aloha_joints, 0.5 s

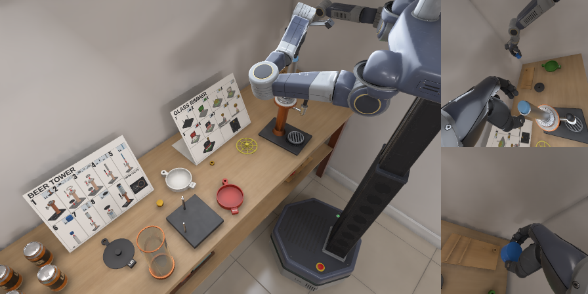R joints 77 71 -91 58 62 -43 21, 519 -610 312, 0 0 -100, 85 -53 0, 36, tips 15 20 124, 24 71 125, 6 71 125, -11 43 56, -22 42 51. L joints 3 82 -73 92 70 -71 20, 405 -161 504, 0 -1 -100, -38 92 -1, 46, tips 15 -16 124, 24 -77 126, 7 -78 126, -10 -40 66, -22 -39 60. Torso joints 829. Base. Camera 118 974 1196, 32 -57 -76, -87 -50 0
[0.044, 1.430, -1.278, 1.600, 1.219, -1.237, 0.343, 0.48, 0.015, -0.016, 0.124, 0.024, -0.077, 0.126, 0.007, -0.078, 0.126, -0.010, -0.040, 0.066, -0.022, -0.039, 0.060, 1.351, 1.240, -1.593, 1.016, 1.084, -0.758, 0.358, 0.38, 0.015, 0.020, 0.124, 0.024, 0.071, 0.125, 0.006, 0.071, 0.125, -0.011, 0.043, 0.056, -0.022, 0.042, 0.051, 0.829, 0.000, 0.000, 0.000]

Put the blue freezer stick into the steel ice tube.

[0.237, 1.465, -1.219, 1.647, 1.309, -1.301, 0.274, 0.48, 0.015, -0.016, 0.124, 0.024, -0.077, 0.125, 0.006, -0.078, 0.126, -0.010, -0.041, 0.066, -0.021, -0.039, 0.059, 1.498, 1.292, -1.604, 1.353, 1.243, -0.834, 0.107, 0.22, 0.019, 0.061, 0.108, 0.021, 0.049, 0.118, 0.006, 0.051, 0.117, -0.011, 0.044, 0.055, -0.021, 0.041, 0.052, 0.828, 0.000, 0.000, 0.000]
